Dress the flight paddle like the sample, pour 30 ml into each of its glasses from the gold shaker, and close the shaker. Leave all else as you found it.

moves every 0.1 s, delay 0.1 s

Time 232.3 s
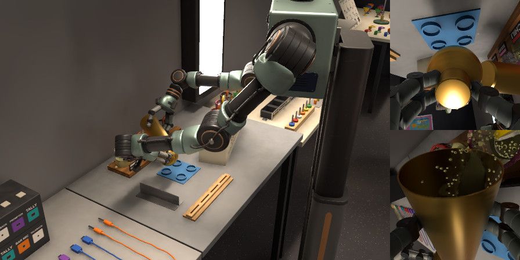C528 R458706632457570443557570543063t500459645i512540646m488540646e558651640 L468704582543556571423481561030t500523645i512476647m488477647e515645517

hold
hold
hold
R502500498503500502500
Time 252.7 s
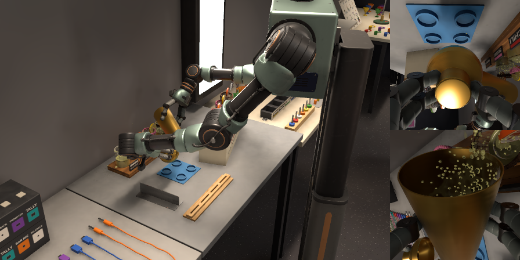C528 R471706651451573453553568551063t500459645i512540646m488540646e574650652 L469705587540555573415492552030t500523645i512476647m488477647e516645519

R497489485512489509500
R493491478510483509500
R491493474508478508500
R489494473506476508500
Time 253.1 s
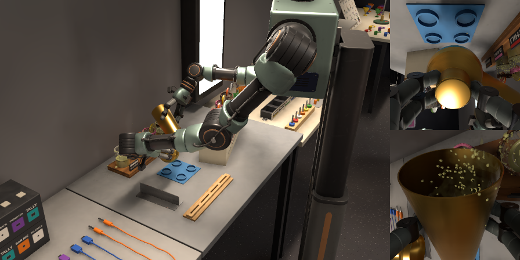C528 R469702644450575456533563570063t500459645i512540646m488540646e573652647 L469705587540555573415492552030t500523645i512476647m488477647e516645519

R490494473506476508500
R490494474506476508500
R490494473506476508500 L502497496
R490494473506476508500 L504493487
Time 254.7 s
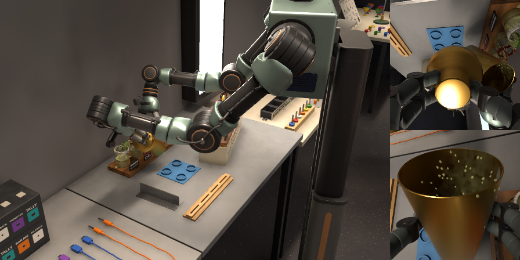C528 R451696599494583444412522541063t500459645i512540646m488540646e533643618 L446672566534575557421489561030t500523645i512476647m488477647e502635515

R497496488503489504500 L481477532487508509500
L494492528490506507500
R501497499 L503507519
R502498500500500500500 L507512511
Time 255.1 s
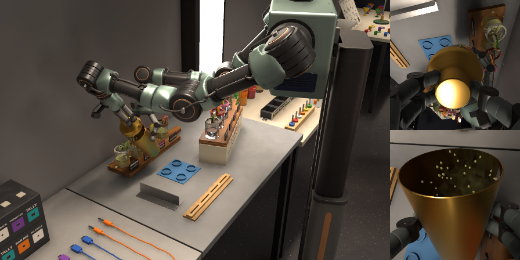C528 R450695595498584446406517530063t500459645i512540646m488540646e530641615 L439665576530585542428492569030t500523645i512476647m488477647e497623525

L505509505
L504504501
L502501500
hold
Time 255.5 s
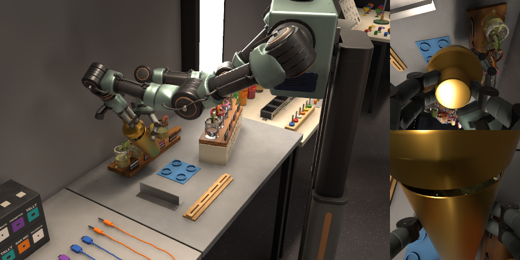C528 R450695595498584446406517530063t500459645i512540646m488540646e530641615 L440669579530586541428492569030t500523645i512476647m488477647e498624527

hold
hold
L502498499
hold
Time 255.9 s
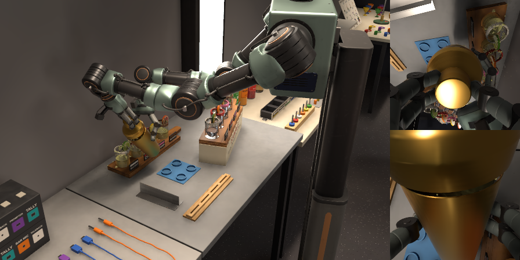C528 R450695595498584446406517530063t500459645i512540646m488540646e530641615 L440669580530586541428492569030t500523645i512476647m488477647e498624527

L500497499500501499500
L499496499499502498500
L500498500
L502501501
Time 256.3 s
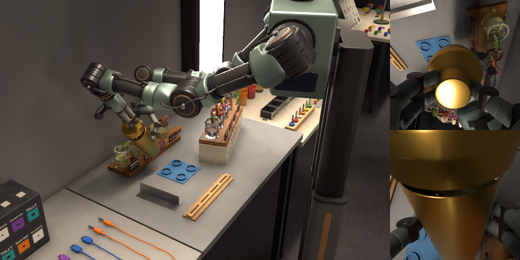C528 R450695595498584446406517530063t500459645i512540646m488540646e530641615 L439669579532586540429493570030t500523645i512476647m488477647e496620527

L504502502
L504502502
L504502500
L503501498
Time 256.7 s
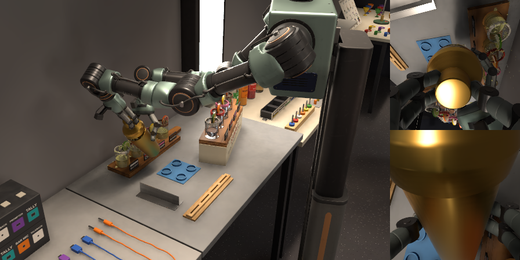C528 R450695595498584446406517530063t500459645i512540646m488540646e530641615 L440670581532586540429494570030t500523645i512476647m488477647e496621527

L502501497501500500500
L501501496
L502502496503499499500
L502502497506499499500
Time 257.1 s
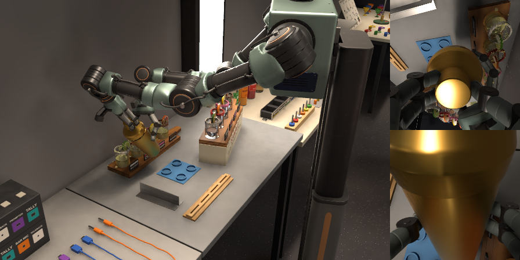C528 R450695595498584446406517530063t500459645i512540646m488540646e530641615 L440671580532585541429493570030t500523645i512476647m488477647e496622526

L503503498507498499500
L503503499506498498500
L504503501
L503502502
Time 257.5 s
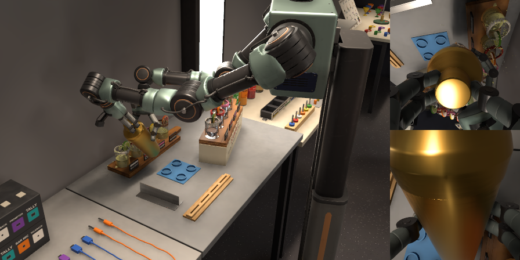C528 R450695595498584446406517530063t500459645i512540646m488539646e530641615 L440673579533581549427489568030t500523645i512476647m488477647e497624524

L504502503
L504502503
hold
hold
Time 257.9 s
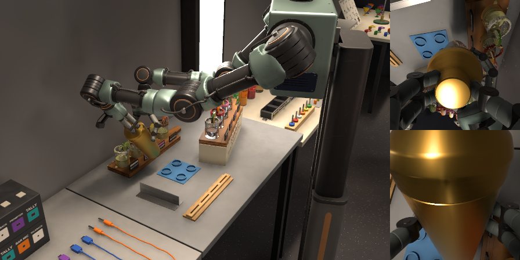C528 R450696596498584446406517530063t500459645i512540646m488539646e531642616 L441674580533580549427489568030t500523645i512476647m488477647e497624524

hold
L502497499
L501494498499501501500
L500491498497501501500
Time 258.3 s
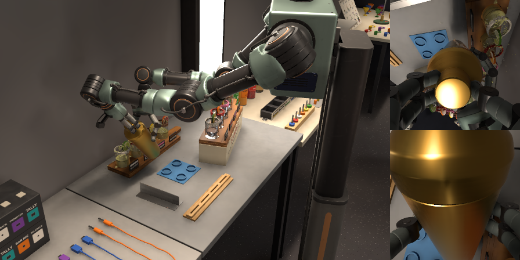C528 R450695596498584446406517530063t500459645i512540646m488539646e531642615 L441673580533580549427489568030t500523645i512476647m488477647e497624524

L500489498495501502500
L500488498494501502500
L500489499494501502500
L500492499496501501500
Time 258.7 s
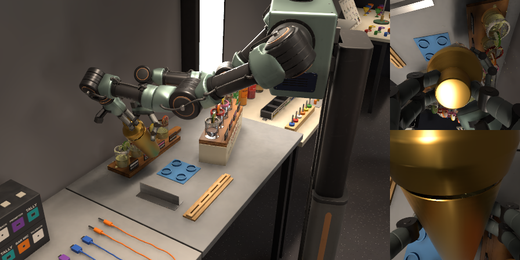C528 R450695595498584446406517530063t500459645i512540646m488539646e530641615 L440669579532584543429492570030t500523645i512476647m488477647e496621526

hold
hold
hold
L504501501499500500500
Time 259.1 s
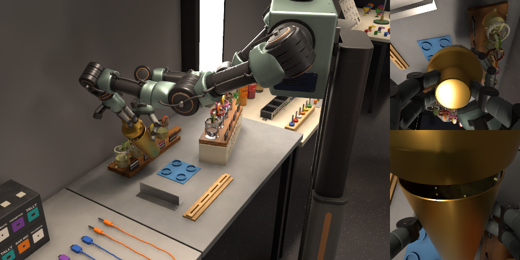C528 R450695595498584446406517530063t500459645i512540646m488539646e530641615 L439668579532586540429494570030t500523645i512476647m488477647e495620527

L505502503
L505503504
L504503503
L504503502
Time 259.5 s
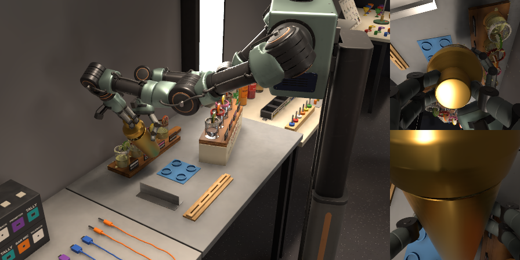C528 R450695595498584446406517530063t500459645i512540646m488539646e530641615 L440670581532586540429494570030t500523645i512476647m488477647e496620528

L503502501
L502502499
L502501497
L502501496
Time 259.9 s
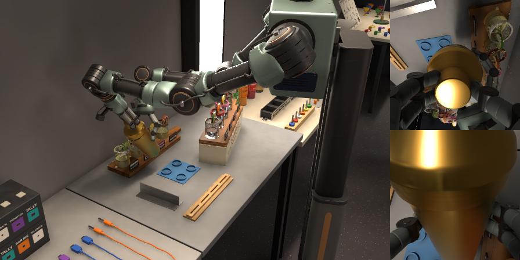C528 R450695595498584446406517530063t500459645i512540646m488539646e530641615 L441671581532586540429494570030t500523645i512476647m488477647e496621528

L502501497501500500500
L502502497503500499500
L503503497505499499500
L503503497506499498500
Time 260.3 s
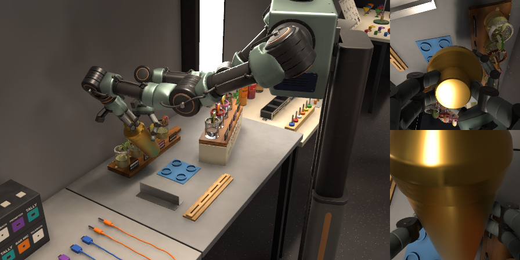C528 R450695595498584446406517530063t500459645i512540647m488539646e530641615 L441673580533584542429493570030t500523645i512476647m488477647e496622526

L503503498506499498500
L503503500504499499500
L504502502
L504501503
